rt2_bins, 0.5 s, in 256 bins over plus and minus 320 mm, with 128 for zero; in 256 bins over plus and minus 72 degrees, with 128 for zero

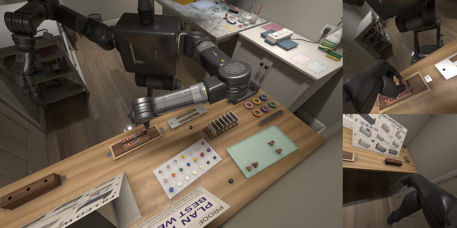R 319 -402 240, 0 0 -100, 100 0 0, 96, tips 15 -12 123, 21 106 124, 4 106 125, -13 107 122, -28 104 102. L 366 43 94, 10 10 -99, 73 67 14, 3, tips 15 -34 124, 16 -59 125, 7 -45 62, -10 -43 56, -22 -41 51. Base. Camera 721 218 694, -58 -9 -81, -15 99 0

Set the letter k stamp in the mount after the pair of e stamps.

0 128 128 128 128 128 128 0 128 128 128 128 128 128 128 128 128 128 128 128 128 128 128 128 125 121 128 127 124 255 128 128 128 128 128 128 128 128 128 128 128 128 128 128 128 128 128 128
